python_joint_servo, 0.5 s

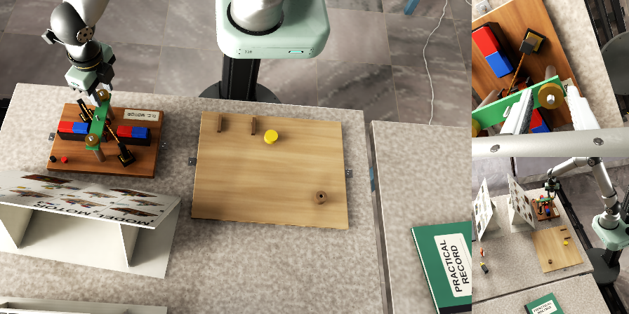R joints 58 27 8 104 -5 49 -112, 351 -392 119, 0 0 -100, -90 43 0, 40. Torso joints 486. Base. Camera 911 -157 923, -43 8 -90, 5 100 6
arm.servo_j([1.014, 0.467, 0.142, 1.821, -0.079, 0.858, -1.960])
arm.gripper.move(0.040)
torso.move(0.486)
base.move(0.000, 0.000, 0.000)

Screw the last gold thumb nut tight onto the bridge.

arm.servo_j([1.106, 0.475, 0.259, 1.824, -0.153, 0.859, -2.436])
arm.gripper.move(0.003)
